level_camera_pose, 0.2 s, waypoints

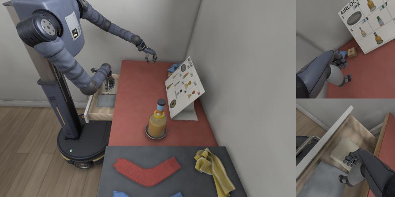R -270 849 983, 1 93 -37, -2 37 93, 40, tips 15 19 124, 21 74 125, 4 74 125, -13 75 121, -27 76 109. L 81 659 1145, 14 99 2, -98 14 -13, 27, tips 15 -26 124, 21 -68 126, 4 -68 125, -12 -68 122, -27 -70 109. Base. Camera 1572, 6 69 72, 100 -8 0
R432712496501593463498537593040t500500500i500500500m500500500r500500500l500500500 L520665536514599502402514487027t500500500i500500500m500500500r500500500l500500500 B500500500

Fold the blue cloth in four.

R433708495500595469498531595040i500501500
